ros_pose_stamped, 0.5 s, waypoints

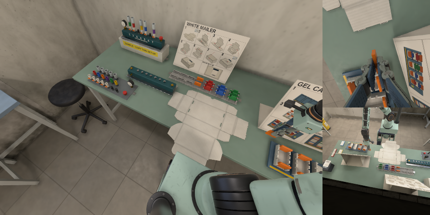R 434 -222 114, -1 1 -100, 100 -3 -1, 7. Base. Camera -21 167 702, 45 25 -86, 48 -88 0
pose: {position: {x: 0.4338, y: -0.2222, z: 0.1144}, orientation: {x: -0.717, y: -0.697, z: -0.001, w: 0.005}}
gripper: {position: 0.0069}
base: {forward: 0.0000, left: 0.0000, turn_left: 0.000}

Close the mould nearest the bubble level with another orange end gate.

pose: {position: {x: 0.3903, y: -0.3416, z: 0.1135}, orientation: {x: -0.720, y: -0.694, z: 0.003, w: 0.006}}
gripper: {position: 0.0000}
